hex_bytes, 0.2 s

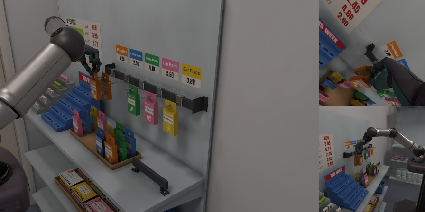R -282 346 1235, 23 96 -18, 74 -5 66, 0, tips 15 41 124, 23 54 125, 7 54 126, -10 42 56, -22 41 51. Base. Camera 642, 0 37 93, 100 -1 0

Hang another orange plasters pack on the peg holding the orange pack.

80787C83A8057F77FBFFF800800800800800800800800800800800800800800800800800800
